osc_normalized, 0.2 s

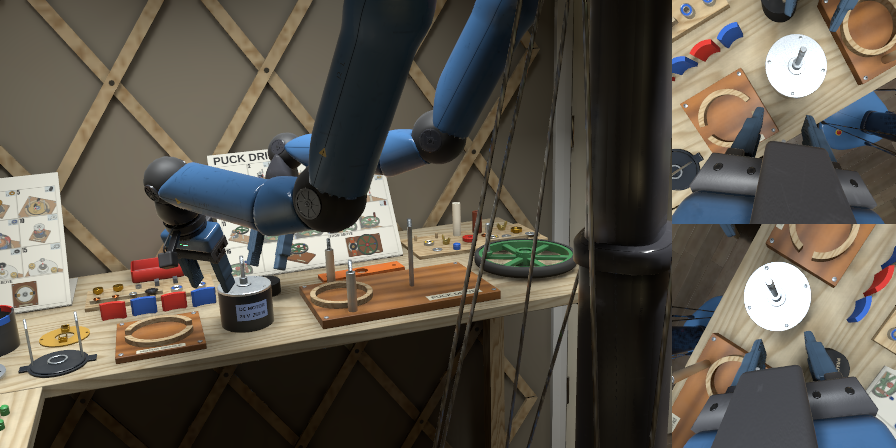R 563 -68 100, 0 42 -91, 100 0 0, 56. L 557 95 116, 10 -41 -90, -99 -13 -4, 56. Base. Camera -305 978 531, 54 -80 -26, -84 -54 -7

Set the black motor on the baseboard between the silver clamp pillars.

[0.000, 0.000, 0.000, 0.000, 0.000, 0.000, -0.20, 0.019, -0.081, -0.070, -0.012, 0.041, -0.141, -0.19, 0.000, 0.000, 0.000]
